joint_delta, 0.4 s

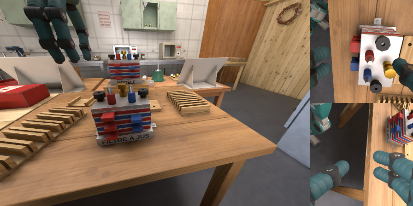R joints 33 49 21 125 -62 111 -172, 296 -223 281, -10 73 -68, 55 61 57, 30, tips 0 -24 145, 12 23 147, -12 23 146. L joints 134 98 -114 130 -67 80 91, 325 295 253, -2 -4 -100, 76 64 -4, 79, tips 0 49 145, 12 -47 147, -12 -47 147. Torso joints 475. Base. Head 28 27. Camera 189 43 257, 79 42 -45, 47 -88 0

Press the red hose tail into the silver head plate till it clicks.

R500500500500500500500501t500500500i500500500m500500500 L532591531550521579496501t500500500i500500500m500500500 E499499
